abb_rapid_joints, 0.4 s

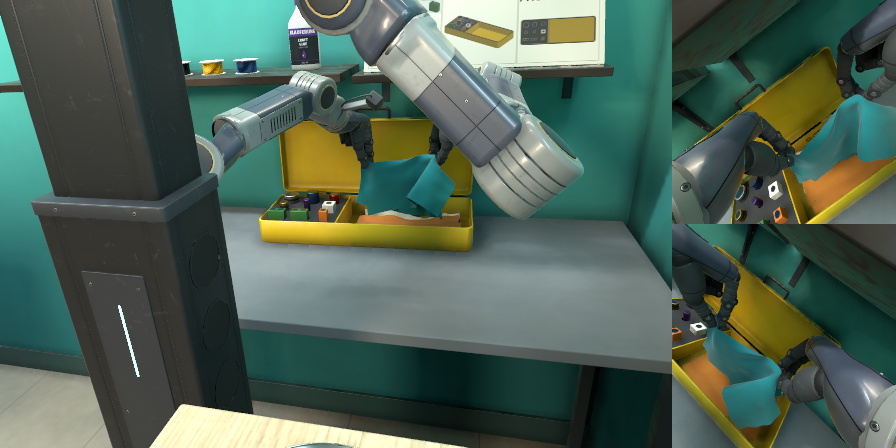R joints -80 -47 86 105 73 -49 -23, 455 -298 191, 20 22 -96, 91 33 27, 0, tips 15 45 122, 23 56 125, 6 52 123, -10 43 56, -22 42 51. L joints 77 -44 -104 91 -54 -48 21, 448 -144 191, 25 -14 -96, -96 11 -27, 0, tips 14 -38 126, 23 -50 126, 8 -51 126, -10 -43 56, -22 -42 51. Torso joints 610. Base. Camera -551 -370 480, 88 27 -39, 26 -96 -6
T_ROB_R: MoveAbsJ [-79.5,-47.5,85.6,104.8,73.4,-49.3,-23.4], vmax, fine, tool0;
T_ROB_R: g_MoveTo 0.0;
T_ROB_R: Set_thumb [14.9,44.7,121.7];
T_ROB_R: Set_index [23.1,56.2,124.9];
T_ROB_R: Set_middle [5.7,51.9,123.1];
T_ROB_R: Set_ring [-10.5,42.9,56.2];
T_ROB_R: Set_little [-21.8,42.1,50.7];
T_ROB_L: MoveAbsJ [76.6,-43.5,-104.2,90.7,-53.8,-48.2,21.1], vmax, fine, tool0;
T_ROB_L: g_MoveTo 0.0;
T_ROB_L: Set_thumb [14.5,-37.9,125.8];
T_ROB_L: Set_index [23.1,-50.1,125.7];
T_ROB_L: Set_middle [7.6,-51.2,126.5];
T_ROB_L: Set_ring [-10.1,-43.0,55.9];
T_ROB_L: Set_little [-21.9,-41.9,50.8];
Set_torso [610.2];
Set_base [0.0,0.0,0.0];

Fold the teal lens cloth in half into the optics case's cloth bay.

T_ROB_R: Set_thumb [16.5,53.8,118.0];
T_ROB_R: Set_index [21.8,49.8,122.4];
T_ROB_R: Set_middle [5.3,50.0,121.9];
T_ROB_R: Set_ring [-10.7,43.1,56.0];
T_ROB_R: Set_little [-21.3,42.1,50.6];
T_ROB_L: Set_thumb [16.7,-60.3,117.6];
T_ROB_L: Set_index [21.1,-40.0,122.0];
T_ROB_L: Set_middle [5.6,-40.8,121.0];
T_ROB_L: Set_ring [-10.2,-43.2,55.8];
T_ROB_L: Set_little [-21.5,-41.9,50.8];
Set_base [0.1,0.1,0.0];
